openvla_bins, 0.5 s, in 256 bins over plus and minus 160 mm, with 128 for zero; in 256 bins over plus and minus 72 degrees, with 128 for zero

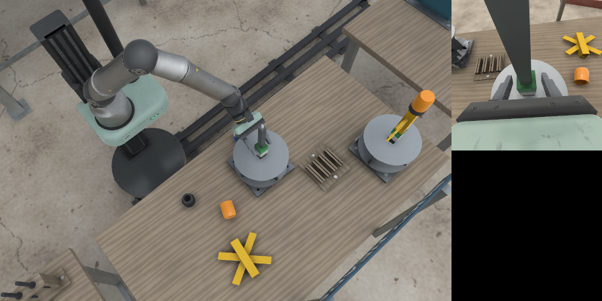R 131 -14 1392, 52 80 31, -78 59 -20, 59. Base. Camera 2178, -7 -39 -92

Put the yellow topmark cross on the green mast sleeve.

111 76 84 137 133 150 124 128 128 128
